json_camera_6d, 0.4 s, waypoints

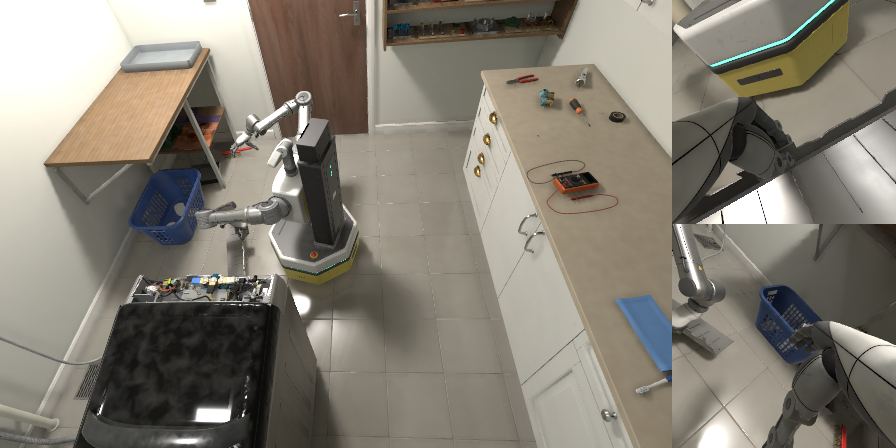R -593 -466 2374, 9 63 77, -95 28 -12, 104, tips 7 -27 126, 25 130 124, 7 130 124, -11 130 120. L -633 90 2439, -5 76 65, -99 4 -13, 0, tips 17 -44 133, 25 -56 135, 7 -55 134, -11 -46 61. Base. Camera 2017, -9 -63 -78
{"right": {"position": [-0.593, -0.466, 2.374], "rotation": [0.295, 0.726, -0.621, -0.952, 0.283, -0.121], "gripper": 0.104, "thumb": [0.007, -0.027, 0.126], "index": [0.025, 0.130, 0.124], "middle": [0.007, 0.130, 0.124], "ring": [-0.011, 0.130, 0.120]}, "left": {"position": [-0.633, 0.090, 2.439], "rotation": [0.125, 0.647, -0.752, -0.991, 0.041, -0.129], "gripper": 0.000, "thumb": [0.017, -0.044, 0.133], "index": [0.025, -0.056, 0.135], "middle": [0.007, -0.055, 0.134], "ring": [-0.011, -0.046, 0.061]}, "base": [0.000, 0.000, 0.000]}

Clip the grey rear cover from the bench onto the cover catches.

{"right": {"position": [-0.593, -0.466, 2.374], "rotation": [0.295, 0.726, -0.621, -0.952, 0.282, -0.122], "gripper": 0.104, "thumb": [0.007, -0.029, 0.124], "index": [0.025, 0.130, 0.124], "middle": [0.007, 0.130, 0.124], "ring": [-0.011, 0.130, 0.120]}, "left": {"position": [-0.638, 0.059, 2.401], "rotation": [0.125, 0.641, -0.757, -0.991, 0.041, -0.130], "gripper": 0.000, "thumb": [0.023, -0.086, 0.106], "index": [0.020, -0.034, 0.123], "middle": [0.005, -0.035, 0.122], "ring": [-0.011, -0.046, 0.060]}, "base": [0.000, 0.000, 0.000]}
